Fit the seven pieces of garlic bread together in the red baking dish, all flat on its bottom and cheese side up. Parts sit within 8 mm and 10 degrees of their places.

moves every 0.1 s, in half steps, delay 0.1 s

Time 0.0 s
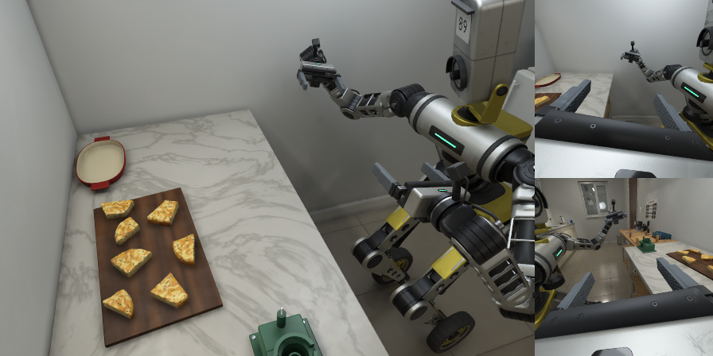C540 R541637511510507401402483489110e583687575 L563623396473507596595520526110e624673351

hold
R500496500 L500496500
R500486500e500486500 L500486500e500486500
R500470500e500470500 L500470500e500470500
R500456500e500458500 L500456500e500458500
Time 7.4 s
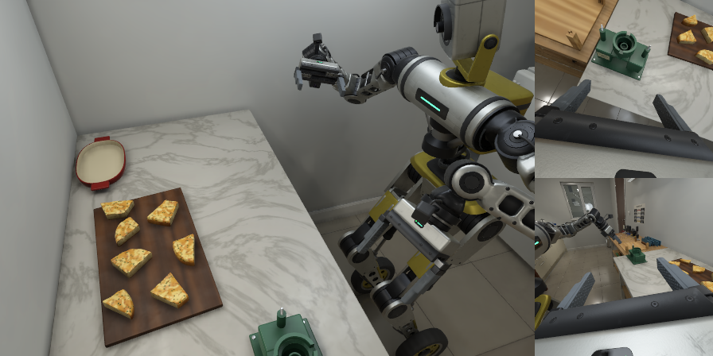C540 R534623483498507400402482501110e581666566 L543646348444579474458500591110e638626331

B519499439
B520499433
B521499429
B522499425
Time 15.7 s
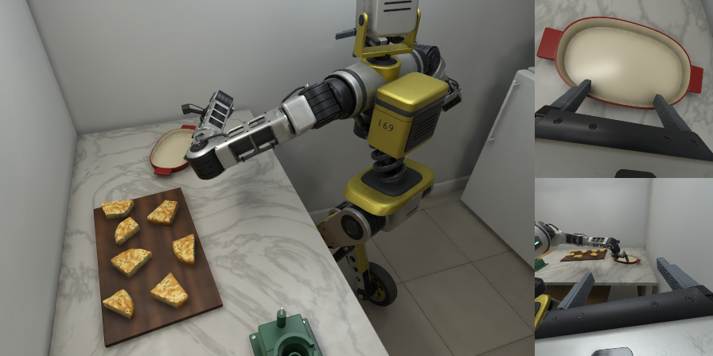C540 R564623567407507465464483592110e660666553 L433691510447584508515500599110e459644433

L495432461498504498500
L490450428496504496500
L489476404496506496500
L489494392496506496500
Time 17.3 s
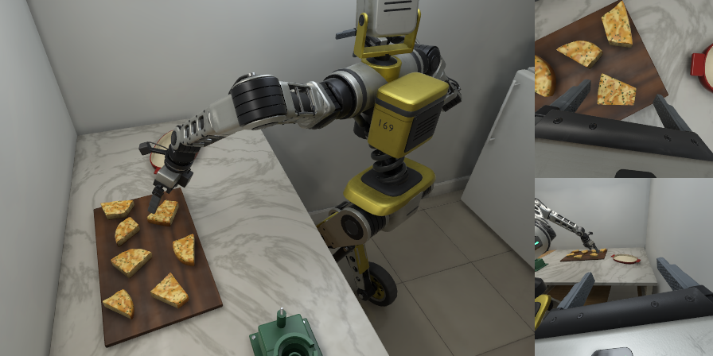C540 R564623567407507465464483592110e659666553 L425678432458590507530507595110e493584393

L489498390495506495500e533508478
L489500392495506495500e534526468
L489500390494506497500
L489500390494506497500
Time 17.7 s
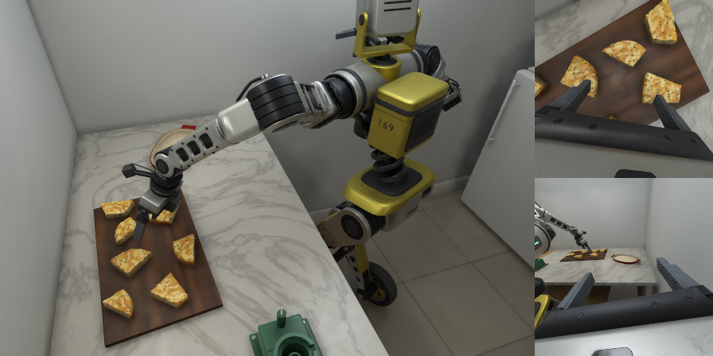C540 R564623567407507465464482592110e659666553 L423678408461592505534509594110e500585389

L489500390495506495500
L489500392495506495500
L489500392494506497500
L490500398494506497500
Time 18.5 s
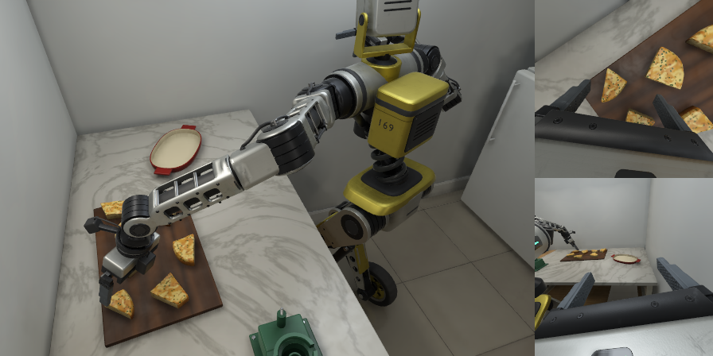C540 R564623567407507465464483592110e659666553 L419678366466594503542513590110e503601381

L497500492498500500500
hold
L500500500
L500500502500500500460
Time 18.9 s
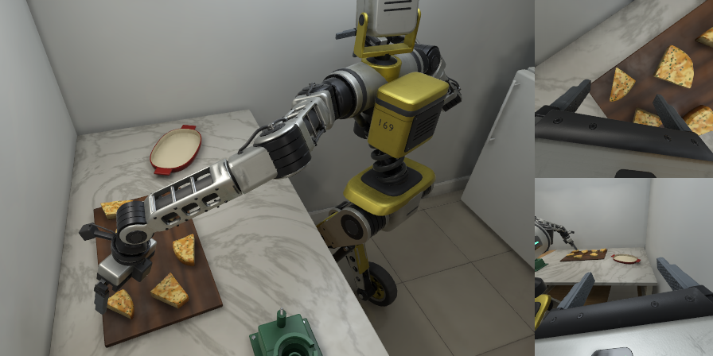C540 R564623567407507465464483592110e659666553 L418678363466594502542513590110e502602381

L498502500498500496460
L496504500499498490460
L492510501500498482475
L488516503499498474500
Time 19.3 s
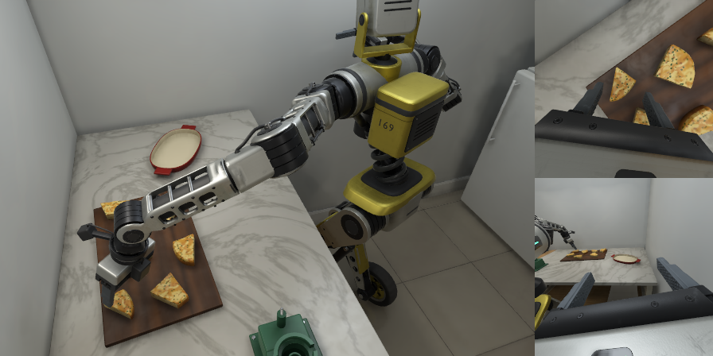C540 R564623567407507465464482592110e659666553 L418679363469595501542512590070e500602382

L486520502498498470500
L486520502498498468500
L490526503499498472500
L492532503499498478492
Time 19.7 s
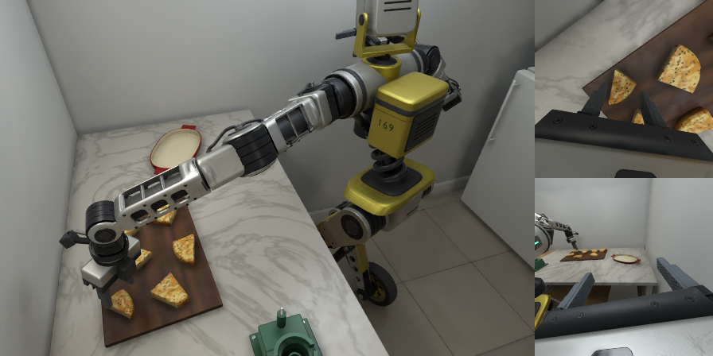C540 R564623567407507465464482592110e660666553 L415682363490599500542504591056e485608389

L496530502
L498524500498500496500
L500514498
hold
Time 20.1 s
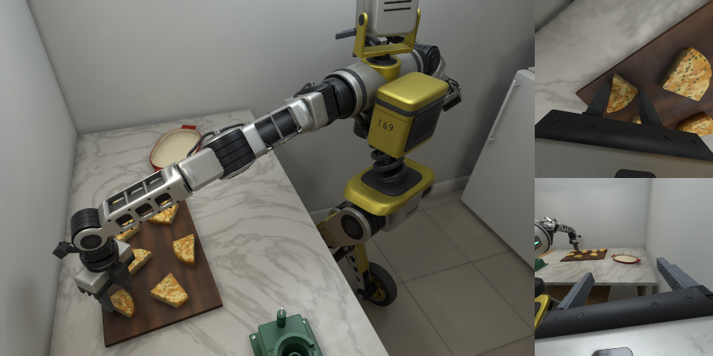C540 R564623567407507465464483592110e659666553 L414688363500600500542500591048e476614395

hold
L500500498500500500496
hold
L500500500
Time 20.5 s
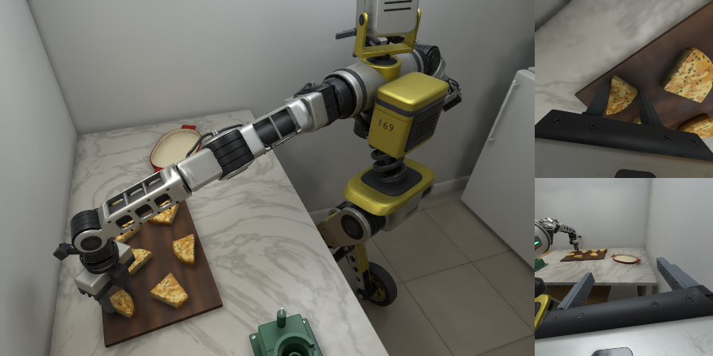C540 R564623567407507465464483592110e659666553 L414689363500600500542500591046e475615396

hold
L500500500500500500495
hold
L500498500
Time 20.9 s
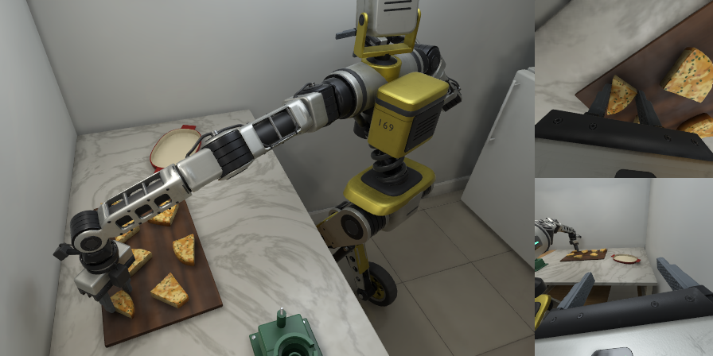C540 R564623567407507465464483592110e659666553 L414689363500600500542500591043e475615396

hold
hold
hold
L500486500
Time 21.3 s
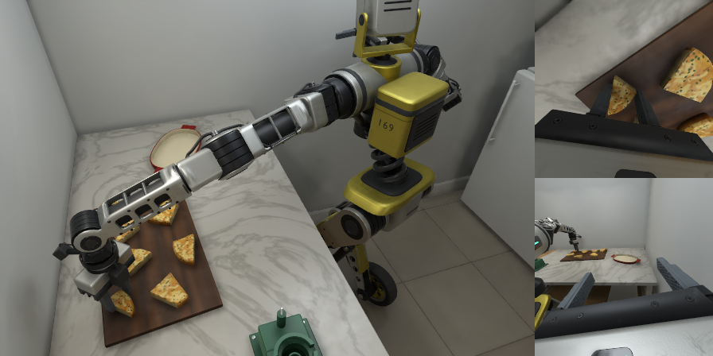C540 R564623567407507465464483592110e659666553 L414689363500600500542500591041e475615396

L499470506500498502500
L500458530500490502500
L499452558500480500500
L498468586500472500500e528464483
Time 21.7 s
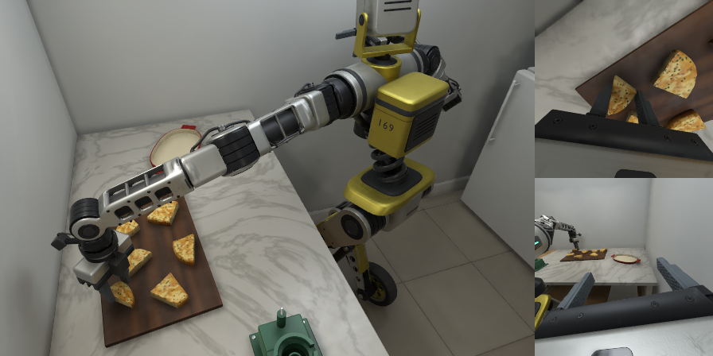C540 R564623567407507465464482592110e659666553 L414682368500600500537501593041e479611393

L498490602502466500500e519474490
L499502611502464500500e508482497
L499502611500462500500
L499502613500462500500
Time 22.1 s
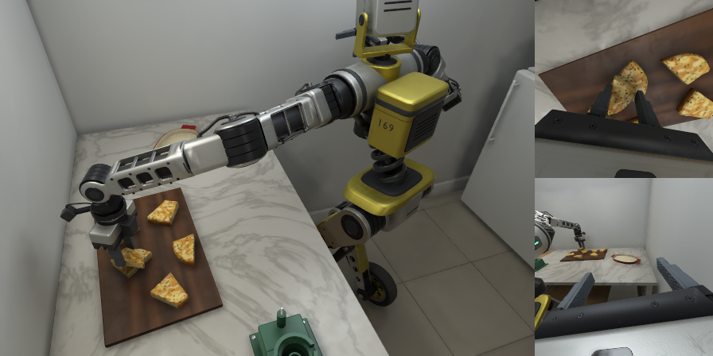C540 R564623567407507465464483592110e660666553 L414680389500600499514501599041e483604391

L499502611502462500500
L499504611502462500500
L497502610502462500500
L499502611500462498500
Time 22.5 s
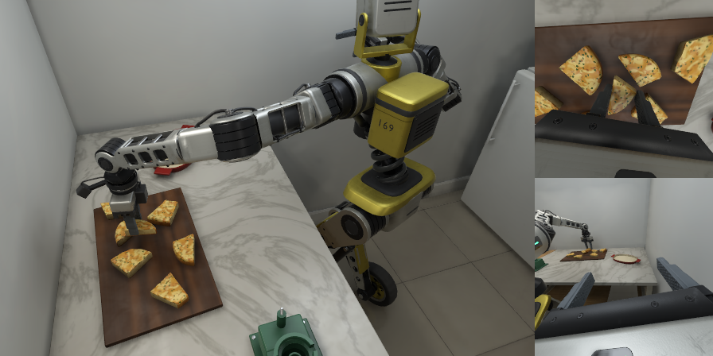C540 R564623567407507465464482592110e660666553 L413680413499600500486500599041e480603393

L499502611500462498500
L499504611500462500500
L499502611500462500500
L497502610502462500500
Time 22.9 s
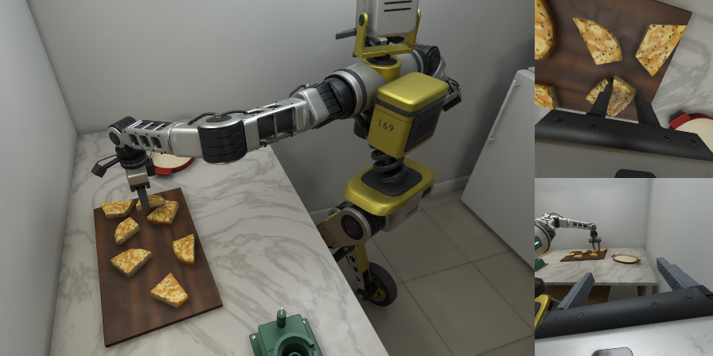C540 R564623567407507465464482592110e660666553 L413681436500600499460501592041e474608398

L497502610502462500500
L499502611500462500500
L499502611500462500500
L497502610500462500500e461552572
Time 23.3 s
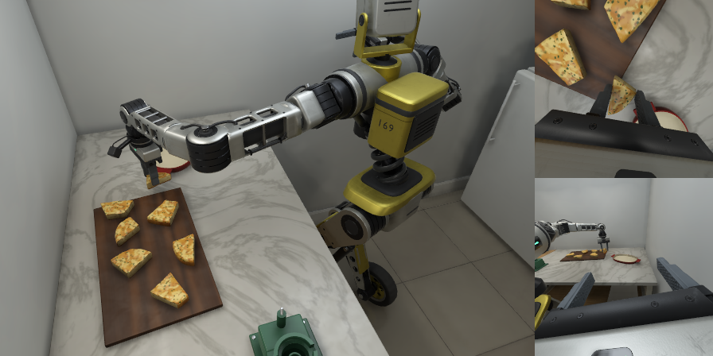C540 R564623567407507465464483592110e660666553 L413681460500600500436500577041e465619408

L497502610500462500500
L499502611500462500500
L499504611500462500500
L499502611500462502500
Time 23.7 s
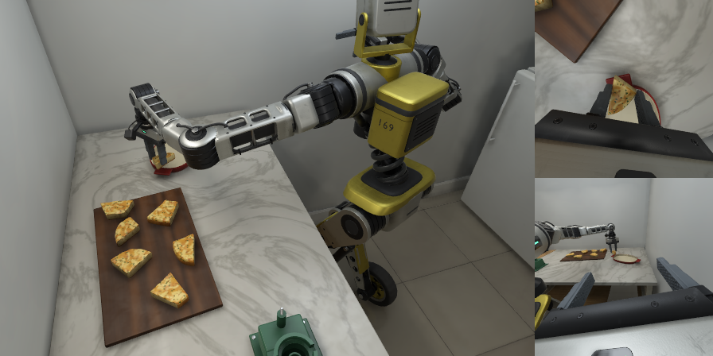C540 R564623567407507465464482592110e660666553 L412681483501600500417501556041e457630425

L499502611500464502500
L499502611500464500500
L499502609500464500500
L498502602500466502500
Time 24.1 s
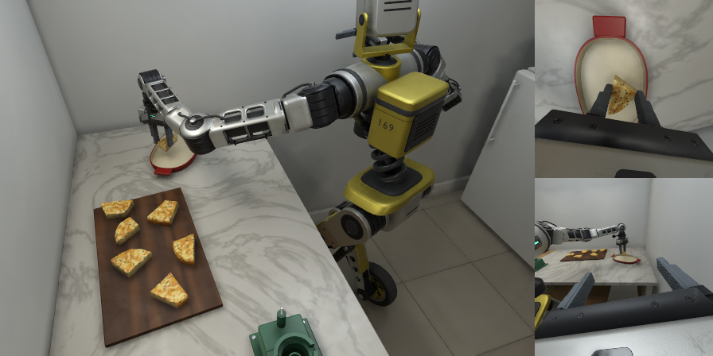C540 R564623567407507465464483592110e660666553 L412682507501600499405501532041e454635446

L497502590502470502500
L498500570502476500500
L500500548500484500500
L499500524500492502500
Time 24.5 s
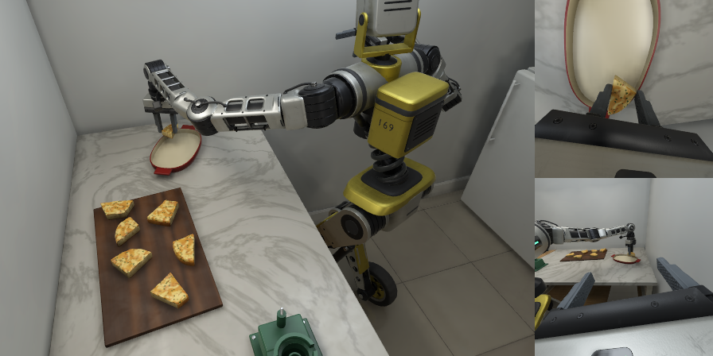C540 R564623567407507465464483592110e660666553 L412682524501600500401501512041e456634467

L499500508
hold
hold
L500512502502500498500
L500522504
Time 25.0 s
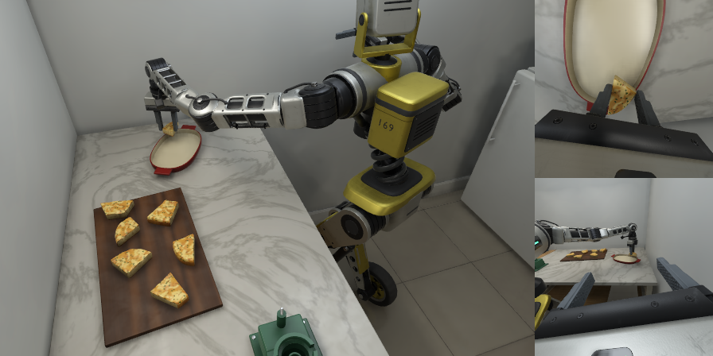C540 R564623567407507465464483592110e660666553 L412682526500600499400500510041e456633470

L500528502
L502526500
L502524500
L500520502502500500503
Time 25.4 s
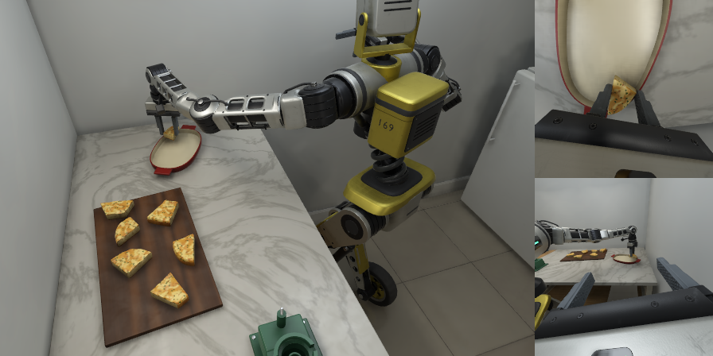C540 R564623567407507465464483592110e659666553 L412687527501600500400501510041e457635471

L500514500
L500506500500500500500
hold
L500500500500500500509
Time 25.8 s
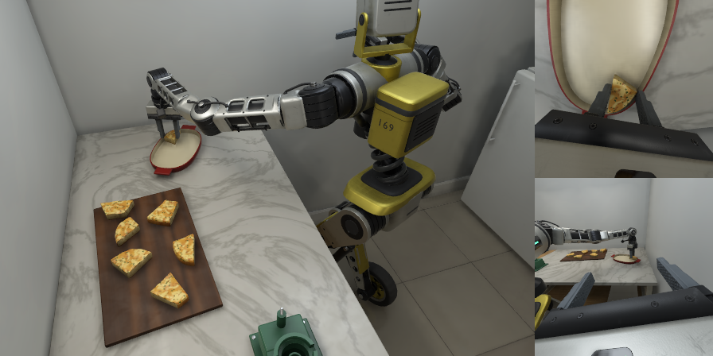C540 R564623567407507465464482592110e659666553 L412690527500600501400500510044e457637471

hold
hold
hold
L500488500
L498472496498502500500
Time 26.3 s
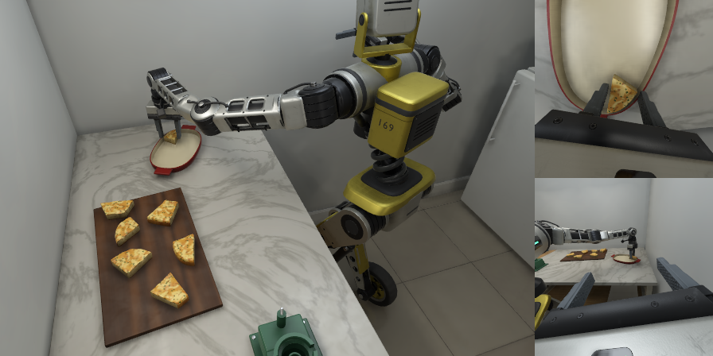C540 R564623567407507465464483592110e659666553 L412690527500600501400500510053e457637471

L498450484496508502500
L496438465492514501500
L493452443488520503500
L490478428485526504503
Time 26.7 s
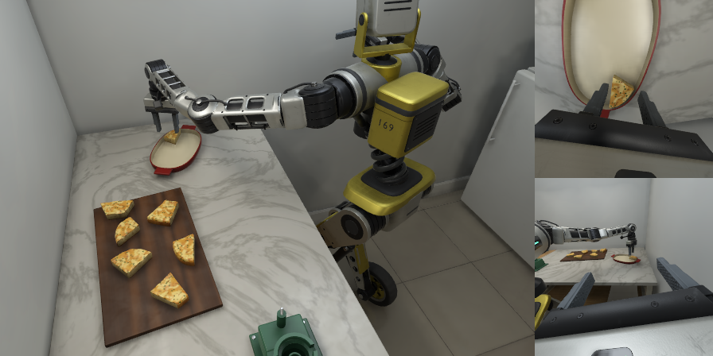C540 R564623567407507465464483592110e659666553 L411681523500600498401500515053e456633468

L489496420483530506500
L489500418483532508500
L489502418483532508500
L489500418483530508500
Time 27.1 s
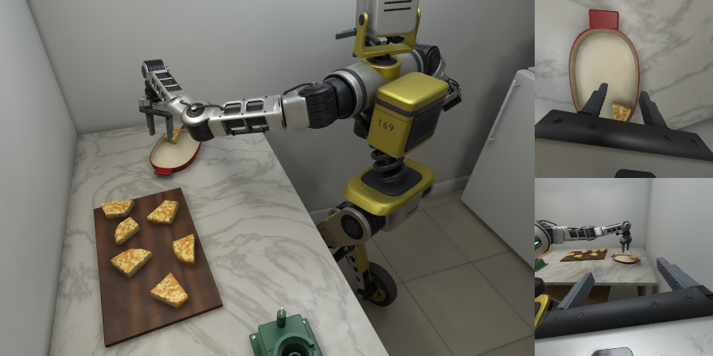C540 R564623567407507465464483592110e659666553 L409678507493599487407498536056e453632455

L489500420485530510500
L489500420487530511503
L489502418487532511500
L488500418486532513500
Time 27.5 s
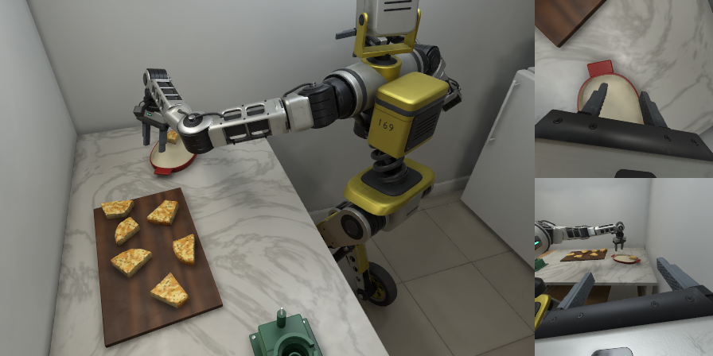C540 R564623567407507465464483592110e659666553 L407678490482596479417497556059e454631440

L489500418486530514500
L489500418488530515500
L489500418488530515500
L488500418490530515503
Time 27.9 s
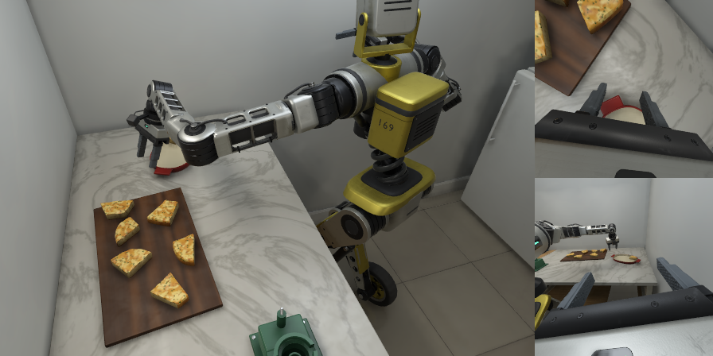C540 R564623567407507465464483592110e659666553 L404678472467591476433495574059e458627423

L488500418492530515500
L489500418492530515500
L489500418492530517500
L489500418494530517500
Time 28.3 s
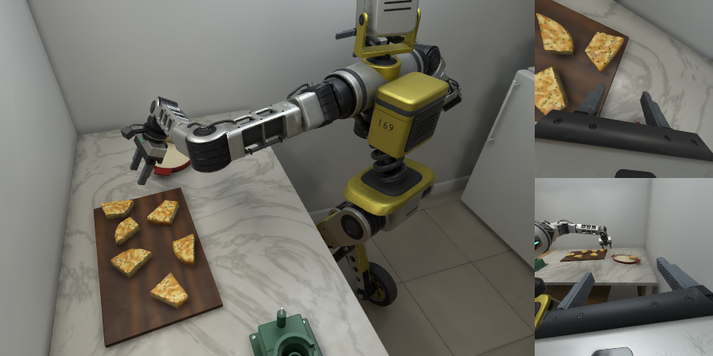C540 R564623567407507465464483592110e659666553 L402678455452585479452494587062e466618406

L489500422496528516500
L490500430498526516500e549458459
L494500449499520512500
L496500467499512508500
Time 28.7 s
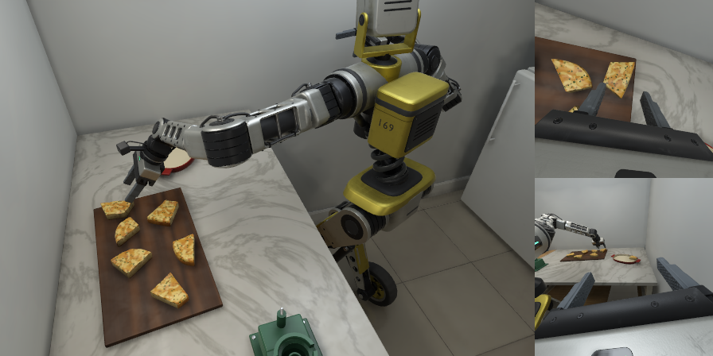C540 R564623567407507465464483592110e659666553 L400678439438577488472493596062e477607395

L498500486
L500500496500502500500
hold
hold
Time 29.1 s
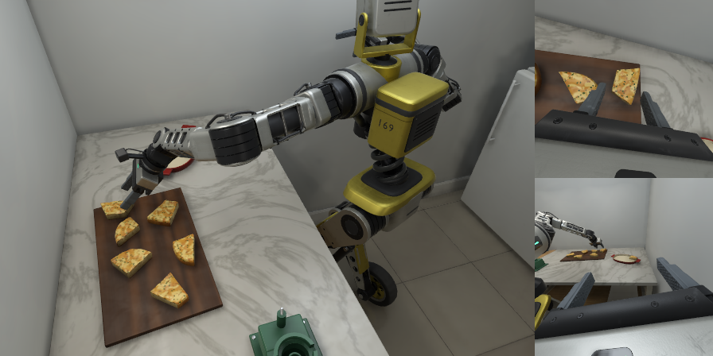C540 R564623567407507465464483592110e660666553 L399678434435575491478493597062e480605393

L498502500500500496500
L496504500501500488500
L492506501503502478500
L490508501504502470500
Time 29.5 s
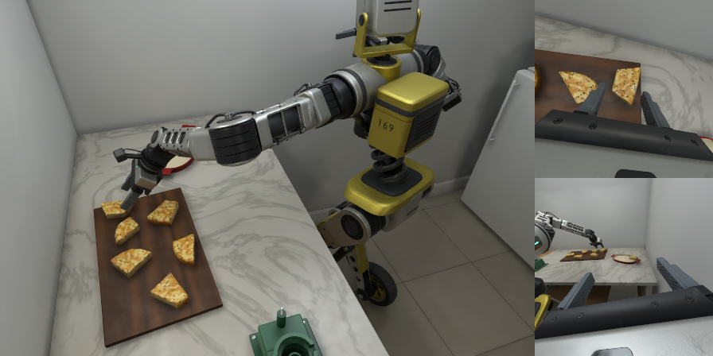C540 R564623567407507465464482592110e660666553 L399678434438578492478493597062e480605393

L488510501504502464500
L488512503504502462500
L488512503504502462500
L488510503504502462500
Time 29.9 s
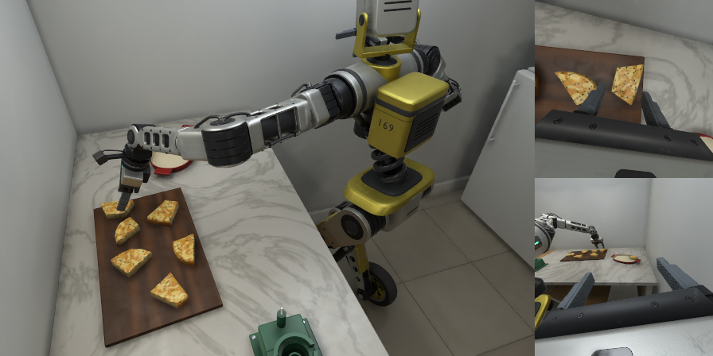C540 R564623567407507465464482592110e660666553 L396680434458591495478495597062e475609397

L488510503504502462500
L488512503504502462500
L490516503502502464500
L492520501502502470494
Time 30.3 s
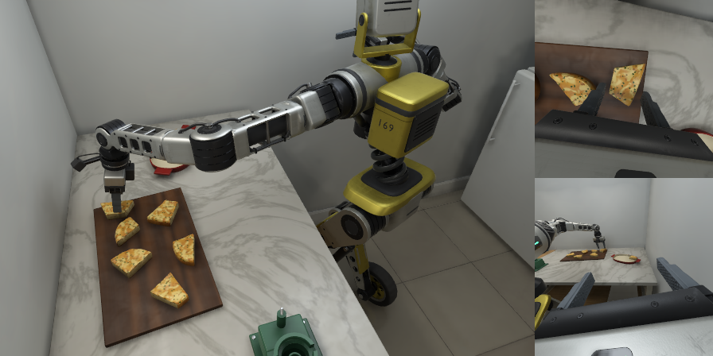C540 R564623567407507465464483592110e660666553 L394683435485599499478498598062e467618406

L496526502502500482500
L498526500
L498518498
hold
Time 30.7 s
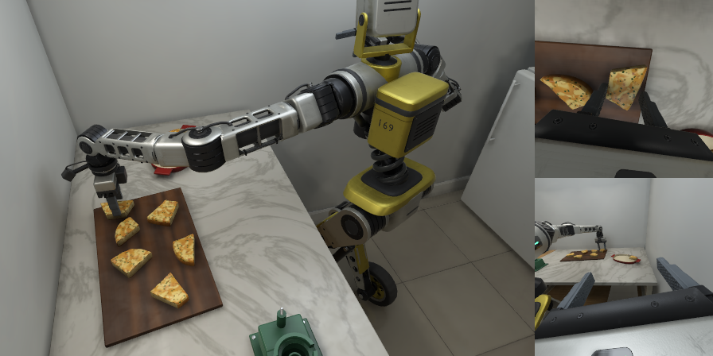C540 R564623567407507465464483592110e659666553 L393688435500600500479500598056e461624414

hold
L500498500500500500496
hold
L500500500
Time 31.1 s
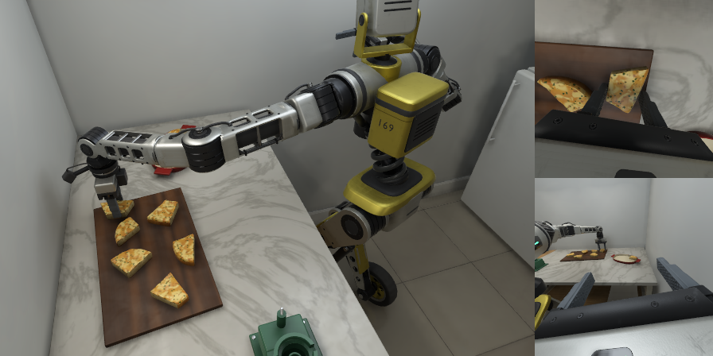C540 R564623567407507465464483592110e660666553 L393689435500600500479500598054e461624414

L500500500500500500497
hold
hold
L500500500500500500496
